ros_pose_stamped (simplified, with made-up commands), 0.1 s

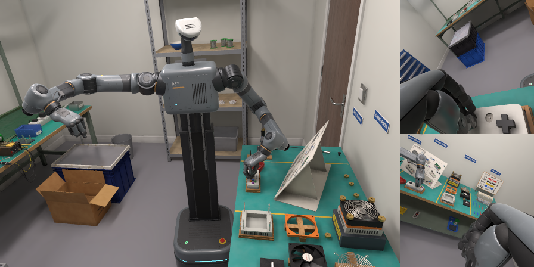R 500 -418 434, -12 15 -98, 43 90 8, 0, tips 24 44 80, 24 48 124, 6 44 75, -13 40 67. L 297 282 63, 3 -6 -100, -34 94 -6, 6, tips 16 -33 123, 24 -55 124, 6 -56 124, -14 -43 57. Base. Camera 1527 118 910, -90 -5 -44, -2 100 -8
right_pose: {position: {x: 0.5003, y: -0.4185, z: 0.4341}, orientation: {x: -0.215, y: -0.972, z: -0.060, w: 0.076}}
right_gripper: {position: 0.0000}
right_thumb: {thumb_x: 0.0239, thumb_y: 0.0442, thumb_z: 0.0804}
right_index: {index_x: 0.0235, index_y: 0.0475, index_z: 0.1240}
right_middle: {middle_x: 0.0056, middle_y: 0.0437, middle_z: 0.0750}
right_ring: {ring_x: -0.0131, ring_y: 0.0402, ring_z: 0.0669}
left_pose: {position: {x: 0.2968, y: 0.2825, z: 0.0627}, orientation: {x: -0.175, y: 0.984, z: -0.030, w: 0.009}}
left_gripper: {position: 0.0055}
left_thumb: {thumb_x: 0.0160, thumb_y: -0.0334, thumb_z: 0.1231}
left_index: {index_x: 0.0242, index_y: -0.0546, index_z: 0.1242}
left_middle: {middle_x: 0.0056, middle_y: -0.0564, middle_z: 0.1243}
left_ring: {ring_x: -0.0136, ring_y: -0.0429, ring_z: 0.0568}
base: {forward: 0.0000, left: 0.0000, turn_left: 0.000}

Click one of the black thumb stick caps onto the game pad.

right_pose: {position: {x: 0.5008, y: -0.4180, z: 0.4342}, orientation: {x: -0.215, y: -0.972, z: -0.060, w: 0.077}}
right_thumb: {thumb_x: 0.0231, thumb_y: 0.0436, thumb_z: 0.0803}
right_index: {index_x: 0.0238, index_y: 0.0467, index_z: 0.1239}
right_middle: {middle_x: 0.0056, middle_y: 0.0440, middle_z: 0.0758}
right_ring: {ring_x: -0.0130, ring_y: 0.0402, ring_z: 0.0668}
left_pose: {position: {x: 0.2964, y: 0.2837, z: 0.0546}, orientation: {x: -0.175, y: 0.984, z: -0.030, w: 0.008}}
left_gripper: {position: 0.0000}
left_thumb: {thumb_x: 0.0224, thumb_y: -0.0700, thumb_z: 0.1051}
left_index: {index_x: 0.0222, index_y: -0.0340, index_z: 0.1142}
left_middle: {middle_x: 0.0056, middle_y: -0.0395, middle_z: 0.1153}
left_ring: {ring_x: -0.0135, ring_y: -0.0432, ring_z: 0.0570}
